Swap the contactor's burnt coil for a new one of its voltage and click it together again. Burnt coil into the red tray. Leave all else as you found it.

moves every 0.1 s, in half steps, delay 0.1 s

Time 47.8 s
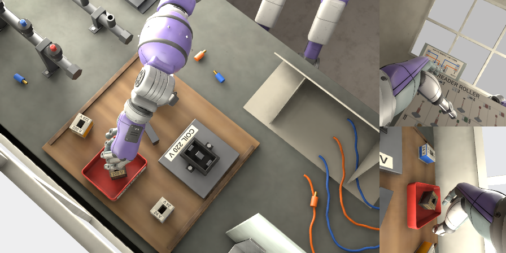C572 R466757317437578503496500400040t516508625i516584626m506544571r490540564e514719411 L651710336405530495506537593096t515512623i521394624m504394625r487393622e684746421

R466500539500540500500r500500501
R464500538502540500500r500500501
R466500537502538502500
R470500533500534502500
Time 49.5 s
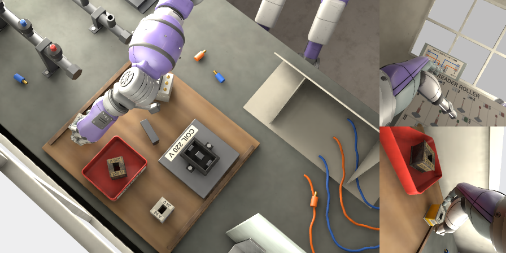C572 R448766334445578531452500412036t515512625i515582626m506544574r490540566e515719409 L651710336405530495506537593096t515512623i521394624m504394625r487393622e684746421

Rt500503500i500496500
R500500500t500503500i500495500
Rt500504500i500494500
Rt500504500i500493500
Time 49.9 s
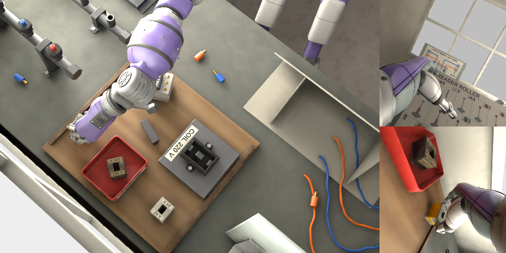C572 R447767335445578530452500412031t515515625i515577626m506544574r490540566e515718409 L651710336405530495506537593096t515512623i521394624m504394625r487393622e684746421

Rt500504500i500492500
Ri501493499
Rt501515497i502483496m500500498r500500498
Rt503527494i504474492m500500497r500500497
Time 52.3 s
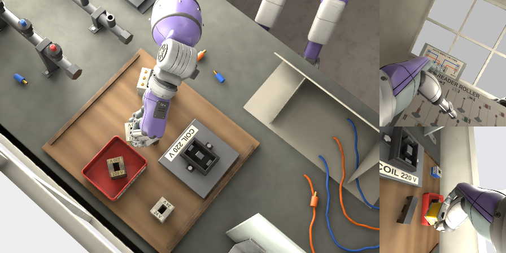C572 R484752325437577490516500401026t515518625i515572626m506545563r490542556e512727426 L651710336405530495506537593096t515512623i521394624m504394625r487393622e684746421

R572500484500460498500
R572500484500462498500
R570500485500462500500
R570500483500462500500
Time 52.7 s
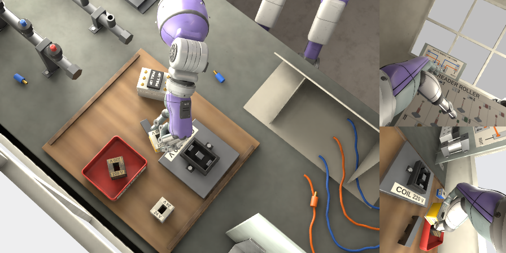C572 R500752321443577473543500410026t515518625i515572626m506545563r490542556e511727428 L651710336405530495506537593096t515512623i521394624m504394625r487393622e684746421

R570500483500462498500
R570498483500462498500
R566498485500462500500
R560502486500466500500
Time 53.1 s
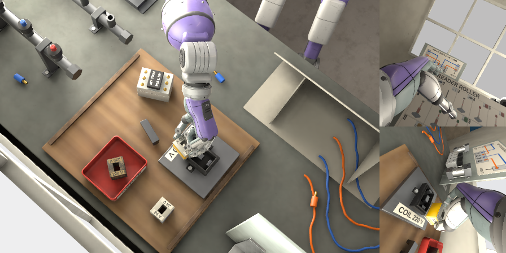C572 R515752317452577459566500425026t515518625i515572626m506545563r490542556e510726426 L651710336405530495506537593096t515512623i521394624m504394625r487393622e684746421

R541512490500476500500
R525520495500486498500
R510516497
hold
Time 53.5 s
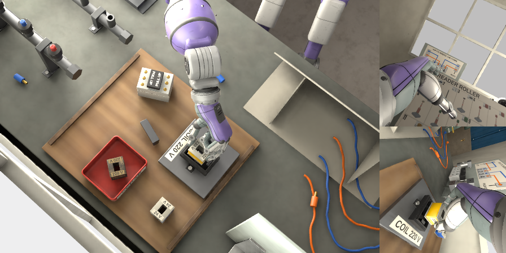C572 R523755315459577452576500436026t515518625i515572626m506545563r490542556e511726424 L651710335405530495506537593096t515512623i521394624m504394625r487393622e684746421

R502500500500500500500
hold
R500500500
R498504498
R498506498500502500500
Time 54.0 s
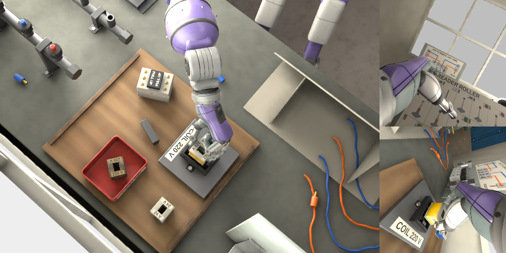C572 R523755315459578452577500436026t515518625i515572626m506545563r490542556e511726424 L651710336405530495506537593096t515512623i521394624m504394625r487393622e684746421

R498508498
R500510500
R500510500
R500512500
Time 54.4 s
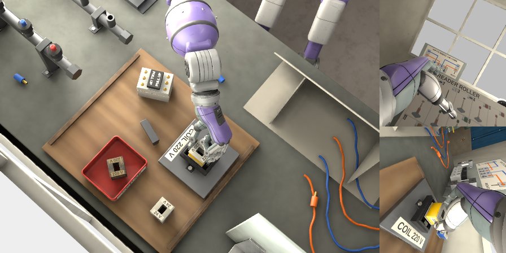C572 R523757315459578452576500435026t515518625i515572626m506545563r490542556e512726424 L651710336405530495506537593096t515512623i521394624m504394625r487393622e684746421

R498512500
R500512500
R500510500
R500510500
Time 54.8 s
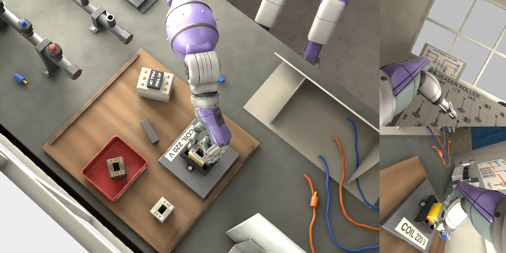C572 R523760315459578452576500435026t515518625i515572626m506545563r490542556e512727424 L651710336405530495506537593096t515512623i521394624m504394625r487393622e684746421

R500510500
R500510500
hold
hold
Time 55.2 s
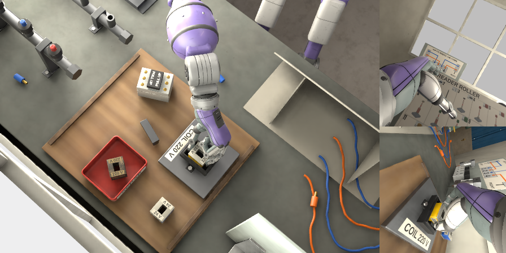C572 R523762315459578452576500435026t515518625i515572626m506545563r490542556e513728425 L651710336405530495506537593096t515512623i521394624m504394625r487393622e684746421

hold
Rt501516497i502485496
Rt501500500i500499500
Rt500499500i500501500
R500496502t500498500i500501500
R501480506t500499500i500501500
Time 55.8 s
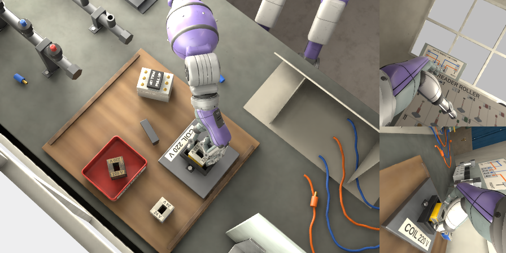C572 R523762315459578452576500435029t515515625i515574626m506545563r490542556e513728425 L651710336405530495506537593096t515512623i521394624m504394625r487393622e684746421

R499462512500502500500t500499500i500501500
R477460530500512500500t500495500i500507500m500499503r500499503
R450472549500522500500t500490500i500512500m500499506r500499505
R431490565500528500500t500486500i500515500m500500507r500499506
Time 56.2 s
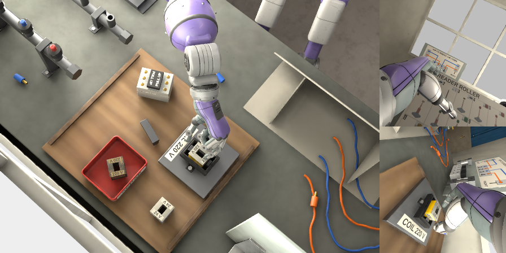C572 R520755319456578454572500431034t515513625i515579626m506544564r490542557e510727427 L651710335405530495506537593096t515512623i521394624m504394625r487393622e684746421

R422500568500530500500t500488500i500513500m500500506r500499506
R425506562500530500500m500500505r500499505
R432510553500528500500m500499504
R452520531502518500500r500500502
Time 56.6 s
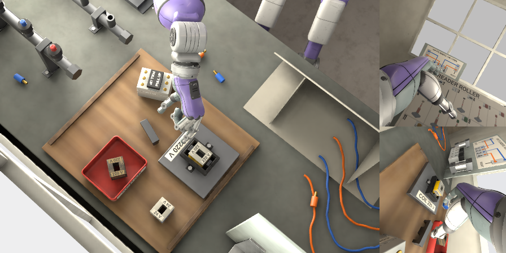C572 R504755333448577464556500417055t515499625i515594626m506544572r490540565e505727440 L651710336405530495506537593096t515512623i521394624m504394625r487393622e684746421

R468526513502508500500
R486518500
R496508500500502500500
hold
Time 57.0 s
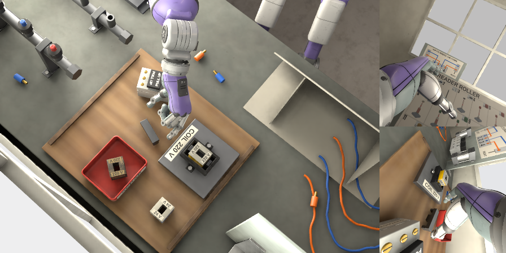C572 R498759336446578468551500414055t515499625i515594626m506543574r490540566e505727444 L651710335405530495506537593096t515512623i521394624m504394625r487393622e684746421

hold
R500500500
hold
R494508497
R485520492
R479530488
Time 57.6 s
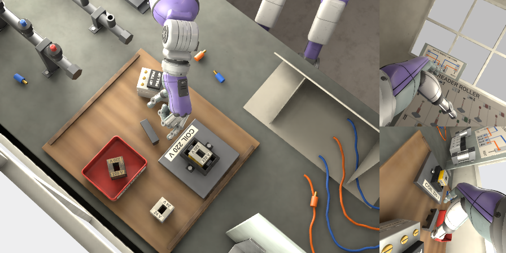C572 R498759336446578468551500414055t515499625i515594626m506543574r490540566e505727444 L651710336405530495506537593096t515512623i521394624m504394625r487393622e684746421

R475534485500502500500
R477532485t500504500i500497500
R481528488
R487520493t500504500
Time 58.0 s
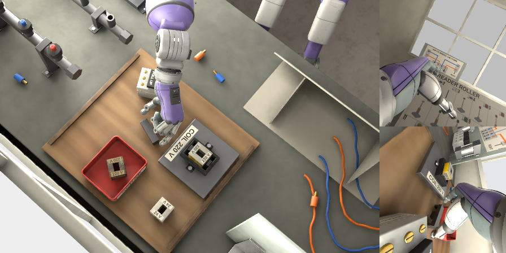C572 R493766333446578469550500413054t515499625i515594626m506543574r490540566e506728442 L651710336405530495506537593096t515512623i521394624m504394625r487393622e684746421

R492510497t500503500i500498500
Rt500503500i500498500
R500500500t500503500
Rt500503500i500498500
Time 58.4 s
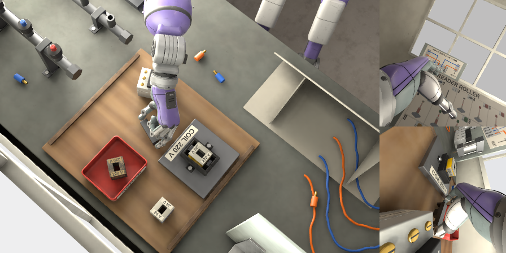C572 R491769332446578469550500413047t515505625i515590626m506543574r490540566e506728441 L651710336405530495506537593096t515512623i521394624m504394625r487393622e684746421

Rt500503500
Rt500503500i500498500
Rt500503500i500498500
Rt500498500
Rt500498500i500498500
Ri500498500
Rt500499500i500498500
Rt500499500i500498500
Rt500504500i500497500
Rt501516499i501486499m500500498r500500498
Rt502527497i502475497m500500497r500500497
Rt502528496i503473496m500500497
Rt502530495i503470494m500500497r500500497
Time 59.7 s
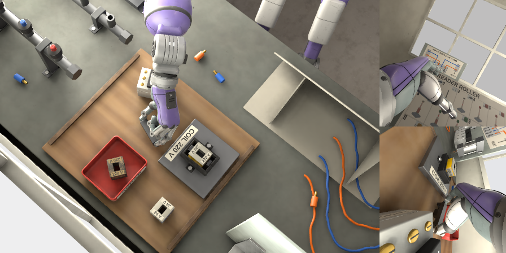C572 R491769332445578469550500413040t515509625i515584626m506543572r490541564e506728441 L651710336405530495506537593096t515512623i521394624m504394625r487393622e684746421

Rm500500497r500500497
Rm500500497
Rm500500497r500500497
R500496500
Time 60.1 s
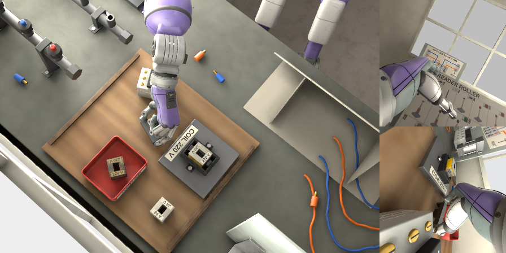C572 R491769332446578469550500413040t515509625i516583626m506543568r490541560e506728441 L651710336405530495506537593096t515512623i521394624m504394625r487393622e684746421

R500490500m500500497r500501497
R500474500
R500456500
R509436495500498500500m500501498r500501499
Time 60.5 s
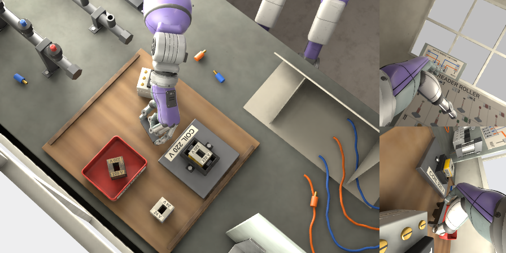C572 R491765332445578469550500413040t516509625i516583626m506543565r490541557e506727441 L651710335405530495506537593096t515512623i521394624m504394625r487393622e684746421

R521422488500494500500
R543428478500486500500
R566452467500478500500
R585478457500474500500
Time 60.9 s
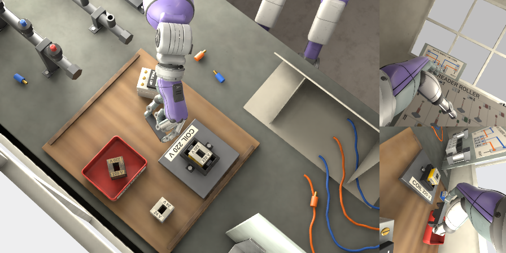C572 R497751329448578465556500417040t516509625i516583626m506544563r490542556e503723438 L651710336405530495506537593096t515512623i521394624m504394625r487393622e684746421

R590492453500472500500
R585498455500472500500
R581500459500474500500
R564506469500480498500
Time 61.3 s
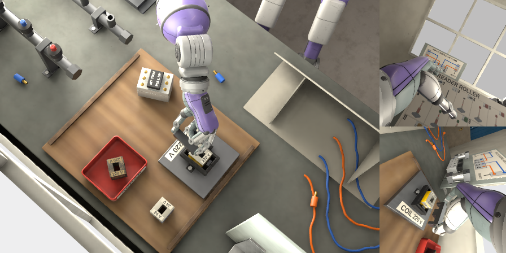C572 R516750319455578456571501430040t516509625i516583626m506544563r490542556e507724429 L651710335405530495506537593096t515512623i521394624m504394625r487393622e684746421

R538516482500488498500
R517518492
R504510498500498500500
hold
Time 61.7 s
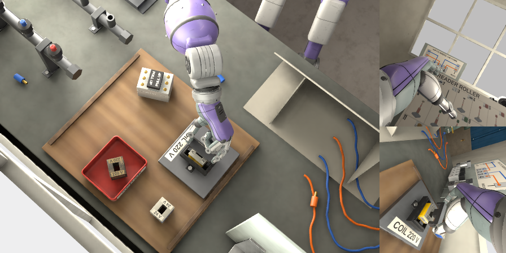C572 R523753315459578453576500435040t516509625i516583626m506544563r490542556e510725424 L651710335405530495506537593096t515512623i521394624m504394625r487393622e684746421

hold
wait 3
R498502500500502502500
R498506502
R500508502
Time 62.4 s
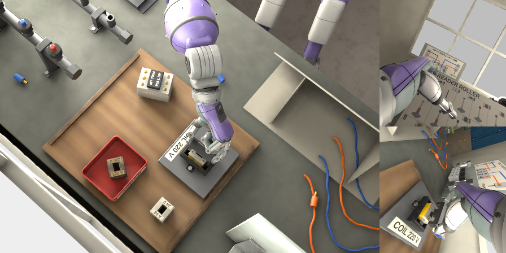C572 R523753315459578453576501435040t516509625i516583626m506544563r490542556e510725424 L651710336405530495506537593096t515512623i521394624m504394625r487393622e684746421

R500508500
R500508500
R500508500
R500510500
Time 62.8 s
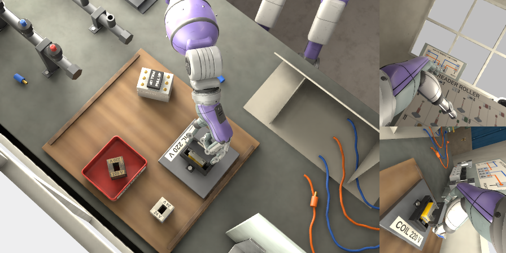C572 R523755315458578453576501435040t516509625i516583626m506544563r490542556e510725424 L651710335405530495506537593096t515512623i521394624m504394625r487393622e684746421

R500510500
R500508502
R500508502
R500508500
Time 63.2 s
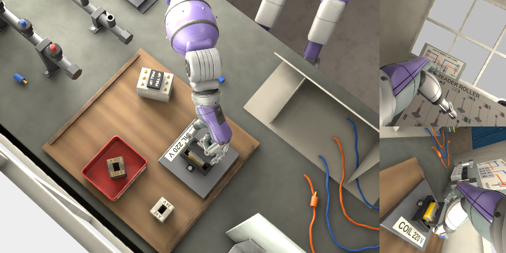C572 R522757315458578453576501435040t516509625i516584626m506544563r490542556e511726424 L651710335405530495506537593096t515512623i521394624m504394625r487393622e684746421

R500508500
R500504500
hold
hold
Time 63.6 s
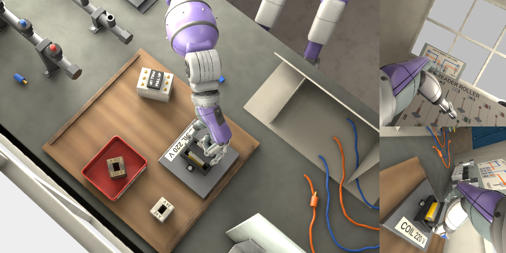C572 R522758315458578453576501435040t516509625i516584625m506544563r490542556e511726425 L651710336405530495506537593096t515512623i521394624m504394625r487393622e684746421

Rt501515499i501485499
Rt501500500i501500500
Rt500499500i500501500
R500496500t500499500i500501500
R502478504t500499500i500501500
R503456508500502498500t500499500i500501500
R496444518503508490500t500493500i500507500m500499503r500499503
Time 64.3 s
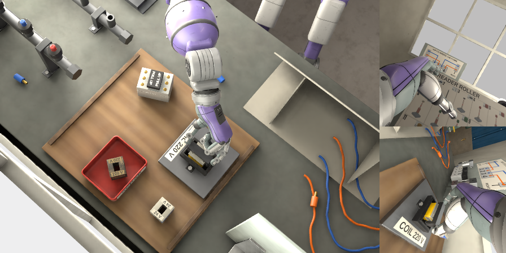C572 R523755316458578453576501435044t516506624i516586625m506544563r490542556e511726425 L651710335405530495506537593096t515512623i521394624m504394625r487393622e684746421

R487450529506514481500t499489500i499512500m500500506r500499505
R476468534509518473500t499485499i499515499m500500507r500499505
R470488535509520471500t500487498i500512498m500500506r500499506
R468498535511520469500m500500505
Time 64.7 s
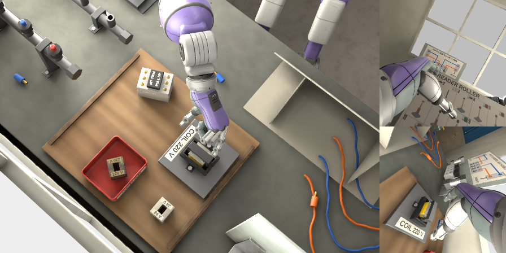C572 R520747322466585461568494427065t515493624i515601625m506544569r490541562e507723427 L651710336405530495506537593096t515512623i521394624m504394625r487393622e684746421

R468498535509520469500t500497499m500500504r500499503
R468498537510520467500
R466500537512520467500r500500501
R466500537511522469500
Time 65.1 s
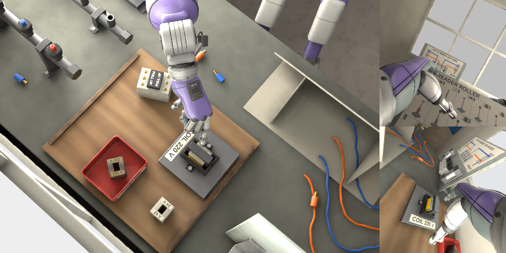C572 R514747330482594471554485417070t515488623i516602625m506544574r490540565e504723433 L651710336405530495506537593096t515512623i521394624m504394625r487393622e684746421

R466500537511522469500
R468500537509520469500
R466500537509520469500
R466502537511522469500
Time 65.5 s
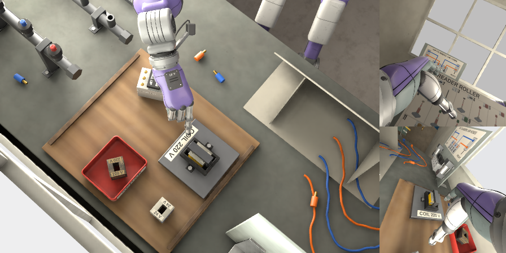C572 R508747338500598479537481409070t515488623i516602625m506544574r490540566e502722439 L651710336405530495506537593096t515512623i521394624m504394625r487393622e684746421

R466500537512522467500
R468500539510522467500
R468502539509520469500
R466502537511520469500
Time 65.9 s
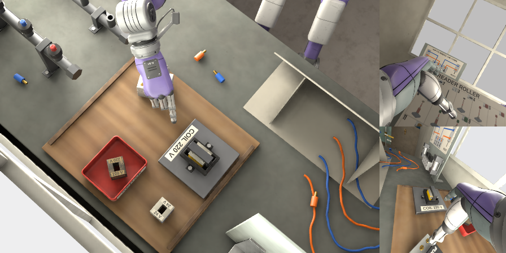C572 R501747346520597485518481403070t515488623i516603625m506544574r490540566e500721446 L651710336405530495506537593096t515512623i521394624m504394625r487393622e684746421

R466502537511520469500
R468502537509520469500
R468502539509520469500
R466502539511522469500
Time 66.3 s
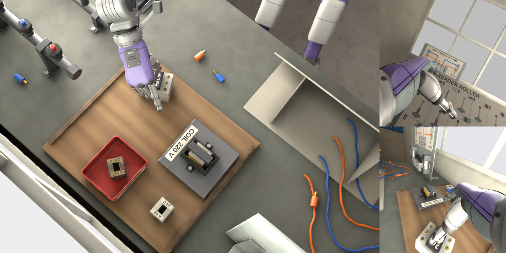C572 R495748354539591487500486401070t515488623i516603625m506544574r490540566e499720451 L651710336405530495506537593096t515512623i521394624m504394625r487393622e684746421

R466504539511522469500
R470504537509520471500
R474502533509516473500
R479502526508514479500
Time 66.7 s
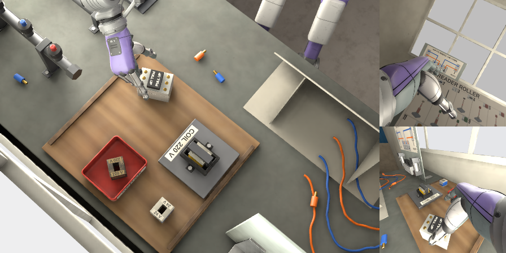C572 R489748362556582486483495402071t515488623i516603625m506544574r490540566e498720457 L651710336405530495506537593096t515512623i521394624m504394625r487393622e684746421

R484502516505510487500
R493502509503504492500
hold
R500500500500500500500
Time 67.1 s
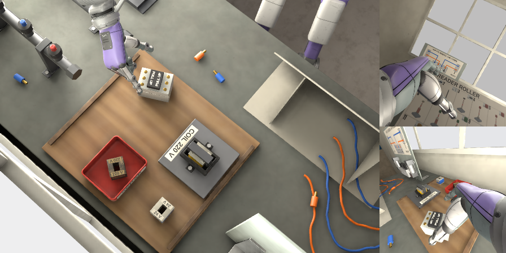C572 R487748365563576486478500403071t515488623i516603625m506544574r490540566e498719459 L651710336405530495506537593096t515512623i521394624m504394625r487393622e684746421

hold
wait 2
Rm500500504r500500501
Ri502502499m499502521r499498514
Ri504502500m498523542r498507538
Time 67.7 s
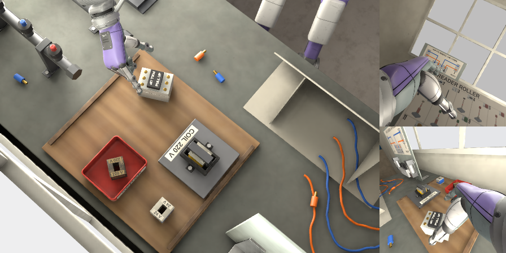C572 R487748365563577486477500403071t515488623i516603625m506543577r490540567e498719459 L651710336405530495506537593096t515512623i521394624m504394625r487393622e684746421

Ri505503499m498555544r497544553
Rm499553528r498561541
Ri502503499m500536509r498552516
Rm500517500r501525500
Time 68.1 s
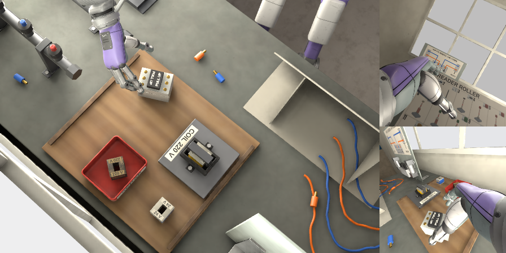C572 R487748365563577486478500403096t515488623i521602625m504595626r487587624e498719459 L651710336405530495506537593096t515512623i521394624m504394625r487393622e684746421

Rr500513498
hold
Rr500505499
hold
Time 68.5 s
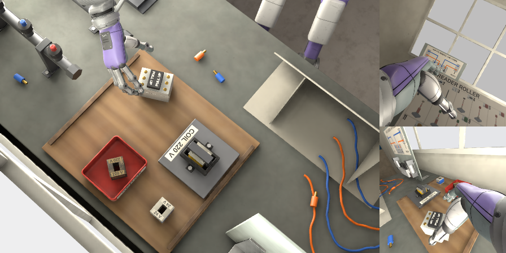C572 R487748365563577486478500403096t515488623i521604625m504606625r487606622e498719459 L651710336405530495506537593096t515512623i521394624m504394625r487393622e684746421

hold
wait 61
R504516498t500509502i500497501m500497500r500496500
R508532497t500510502i500491501m500491500r500491500
R514546498t500509501i500489500m500488500r500488500
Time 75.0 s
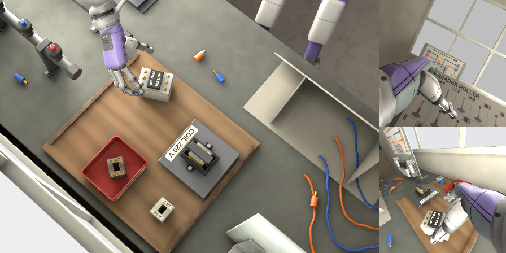C572 R488750365563577486478500403096t515492624i521602625m504604625r487604621e498720459 L651710336405530495506537593096t515512623i521394624m504394625r487393622e684746421

R517548496t500505500i500490499m500488500r500489500
R519546496t500504500i500498499m500495500r500495500
R517538496t500505500i500495500m500495500r500495500
R514532498t500505500i500494500m500495500r500495500
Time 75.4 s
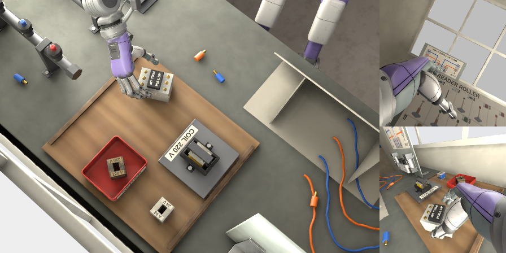C572 R491759364563577486478500403077t515500624i521592625m504592625r487593621e501724458 L651710336405530495506537593096t515512623i521394624m504394625r487393622e684746421

R514524498t500505500m500495500r500495500
R508514497t500505500i500494500m500495500r500495500
Rt500505500i500494500m500495500r500495500
Rt500504500i500494500m500495500r500495500
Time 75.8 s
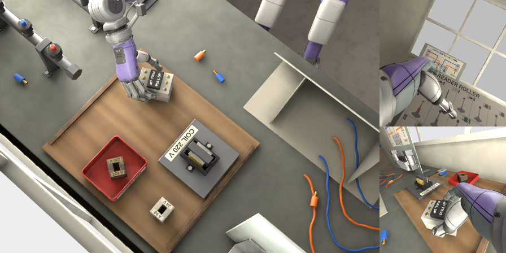C572 R493763363563577486477500403064t515506624i521584625m504586625r487586621e503726458 L651710336405530495506537593096t515512623i521394624m504394625r487393622e684746421

Rt500504500i500499500m500495500r500495500
Rt500504500m500495500r500495500
Rt500504500i500501500m500495500r500495500
Rt500509500i500495500m500498500r500495500
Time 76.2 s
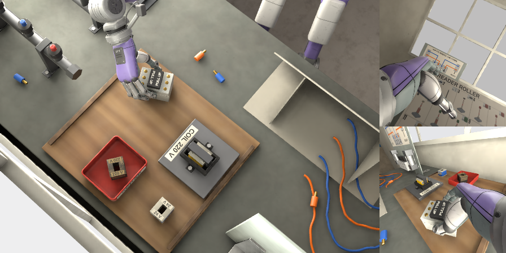C572 R493763363563577486477500403056t515510624i521582625m504580625r487580622e503726458 L651710336405530495506537593096t515512623i521394624m504394625r487393622e684746421

Rt502531495i500483498m500493498
Rt504549484i499472494m500487496r500494499
Rt505554479i499470492m500485495r501492499
Rt504554478i499468491m500482495
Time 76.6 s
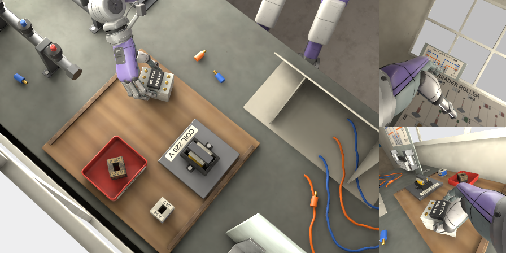C572 R493763363563577486478500403052t516513625i520579625m504579625r487579622e504726458 L651710336405530495506537593096t515512623i521394624m504394625r487393622e684746421

hold
Ri500467490r501492499
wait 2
R500494500
R500484500
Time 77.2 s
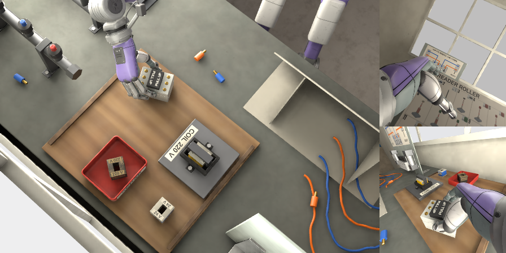C572 R493763363563577486477500403051t517513625i520579625m503579625r487578622e503726458 L651710336405530495506537593096t515512623i521394624m504394625r487393622e684746421

R500466500
R502446500t502553478i501467491m502482495
R505424492498502500500
R510414481498506500500
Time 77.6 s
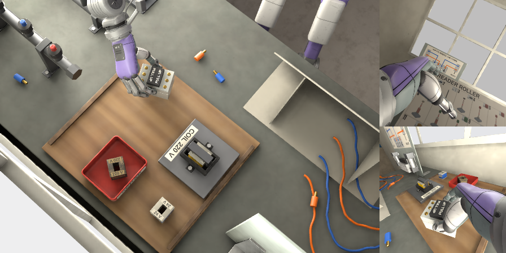C572 R493757363563577486477500403051t517513625i520579625m503579625r487578622e502724459 L651710336405530495506537593096t515512623i521394624m504394625r487393622e684746421

R525420456498510500500
R539442436500516500500
R549468421498520500500
R552488413498522500500
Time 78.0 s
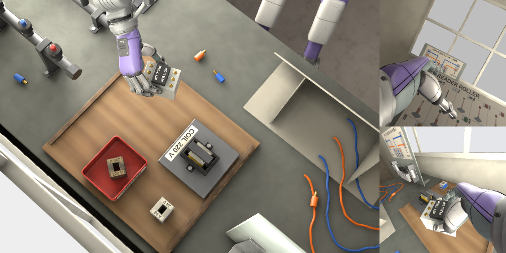C572 R498742355561577481471500404051t516513625i522579625m505579625r488579622e499721456 L651710336405530495506537593096t515512623i521394624m504394625r487393622e684746421

R556498412498522500500
R554498411496522500500
R554500413496522500500
R556500410498524500500
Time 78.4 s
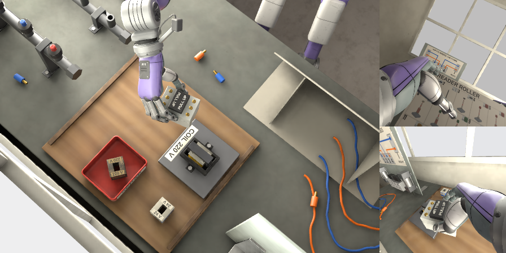C572 R509740337558576471456498410051t515513625i522579625m505579625r488579622e503725445 L651710335405530495506537593096t515512623i521394624m504394625r487393622e684746421

R551502417498522502500
R546506427498520502500
R532522449498514500500
R517536472500508500500
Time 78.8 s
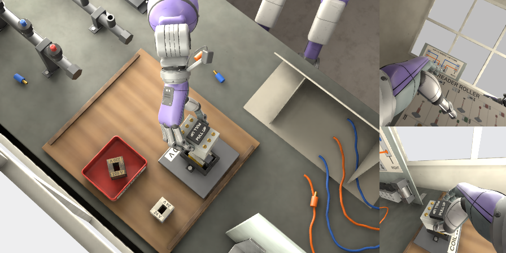C572 R519741319552576461443497418051t515513625i522579625m505579625r488579622e511729430 L651710335405530495506537593096t515512623i521394624m504394625r487393622e684746421

R507542489
R502538498
R500532500
R500524500
